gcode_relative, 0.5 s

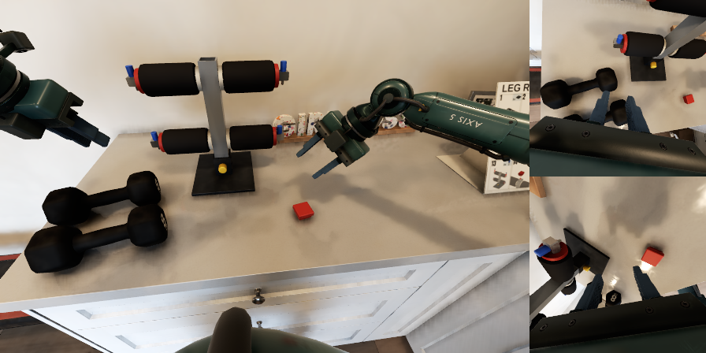R 515 -168 131, 22 55 -81, -70 -49 -52, 54. L 497 263 237, 46 -22 -86, -27 -96 10, 30. Base. Head -7 40. Camera 114 -10 440, 76 -9 -64, -12 -99 0

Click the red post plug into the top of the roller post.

T1 G91 G1 X-40.7 Y7.3 Z-45.8 A-3.3 B30.2 C-17.7 S53.6
T2 G91 G1 X-43.3 Y-4.6 Z-23.0 A7.8 B10.1 C13.3 S29.6
